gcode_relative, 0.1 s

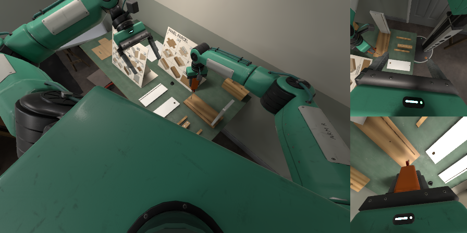R 604 163 196, 0 -1 -100, -61 79 -1, 42. L 396 316 442, -20 -61 -77, -95 32 -1, 108. Base. Head 28 65. Camera 107 32 772, 37 20 -91, 48 -88 0

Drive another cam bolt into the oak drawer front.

T1 G91 G1 X-0.2 Y-0.1 Z-2.5 A0.0 B0.0 C0.0 S32.3
T2 G91 G1 X-0.4 Y-0.1 Z0.2
